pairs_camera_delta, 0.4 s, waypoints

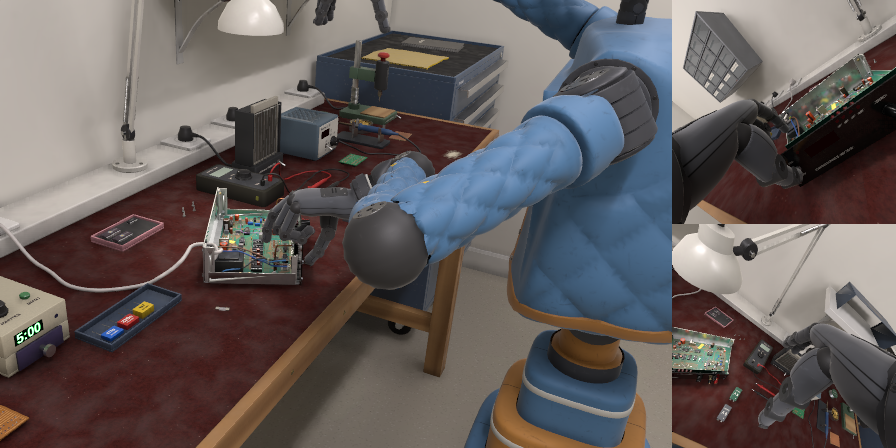R 28 -348 1152, -6 90 42, -90 -23 36, 96, tips 17 -13 122, 29 106 124, 6 107 125, -18 107 121. L -73 36 1055, -47 81 35, 88 40 25, 39, tips 17 -8 124, 27 -84 125, 6 -44 75, -13 -40 66. Camera 546, 7 -90 -42

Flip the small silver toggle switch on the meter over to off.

R: position x=+0 y=+0 z=+0 rotation rx=+0.0 ry=+0.0 rz=+0.1 | L: position x=+7 y=-12 z=-6 rotation rx=+0.2 ry=+0.2 rz=-0.4 grip=-4 thumb thumb_x=+0 thumb_y=-3 thumb_z=+0 index index_x=-1 index_y=+6 index_z=+0 middle middle_x=+0 middle_y=+1 middle_z=-1 ring ring_x=+0 ring_y=+0 ring_z=+0
